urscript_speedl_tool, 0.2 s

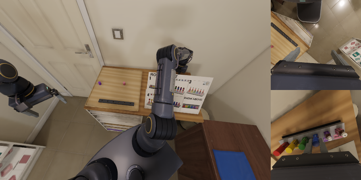R 366 652 615, 0 100 0, 87 0 -50, 23. L -391 416 191, 0 100 0, -82 0 -58, 110. Base. Head -35 55. Camera 740, 0 82 57, 100 0 0

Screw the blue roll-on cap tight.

speedl(in_tool([0.002, -0.002, 0.000, 0.00, 0.00, 0.00]), a=5) # right
rq_move(179) # right
speedl(in_tool([0.000, 0.000, 0.000, 0.00, 0.00, 0.00]), a=5) # left
rq_move(0) # left
set_base([0.000, 0.000, 0.00])
set_head([0.00, 0.00])
